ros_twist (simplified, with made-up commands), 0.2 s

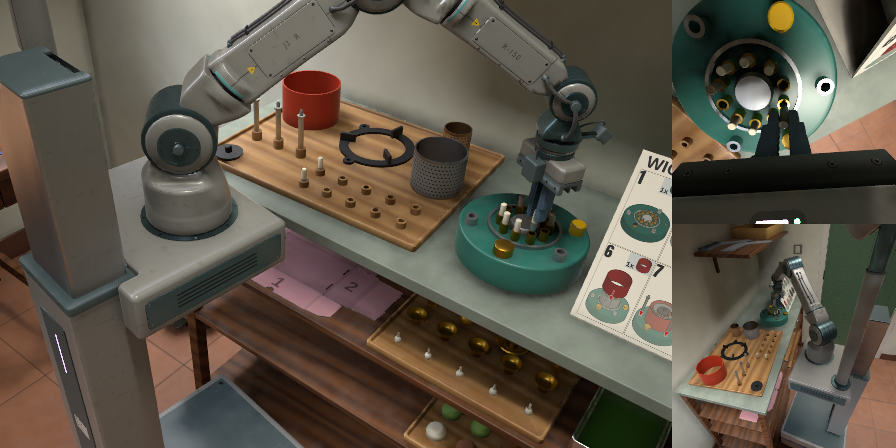R 491 -421 137, 0 0 -100, -37 -93 0, 10. Base. Camera -450 -823 786, 59 55 -59, 71 -71 4

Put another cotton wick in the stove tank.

twist: {linear: {x: 0.009, y: 0.001, z: -0.023}, angular: {x: 0.00, y: 0.00, z: 0.00}}
gripper: {position: 0.007}
cmd_vel: {linear: {x: 0.000, y: 0.000}, angular: {z: 0.00}}
